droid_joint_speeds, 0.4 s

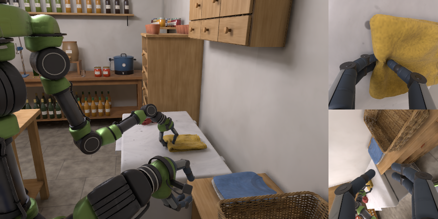R joints 30 -3 135 78 -77 124, 511 -236 1100, 64 44 -63, -39 -52 -76, 34, tips 0 -26 146, 12 25 146, -12 25 147. L joints 31 11 97 24 -59 151, 590 460 871, 25 2 -97, 97 8 25, 20, tips 0 17 146, 12 -17 147, -12 -23 146. Torso joints 617. Base. Camera 376 -730 1484, 14 94 -32, 99 -14 1

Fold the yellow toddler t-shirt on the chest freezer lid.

[0.00, 0.00, 0.00, 0.00, 0.00, 0.00, 0.73, 0.000, 0.000, 0.000, 0.000, 0.000, 0.000, 0.000, 0.000, 0.000, 0.01, -0.03, 0.01, 0.06, 0.06, -0.04, 0.96, 0.000, -0.016, 0.000, 0.000, 0.015, 0.000, 0.000, 0.013, -0.001, 0.000, 0.000, 0.000, 0.000]
